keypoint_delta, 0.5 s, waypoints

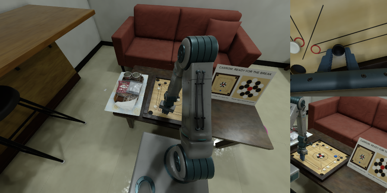R 163 755 376, 0 100 0, 91 0 -42, 27. Base. Camera 1266, 0 82 58, 100 0 0

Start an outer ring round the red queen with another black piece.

R520480530504500498496500502 B500500500
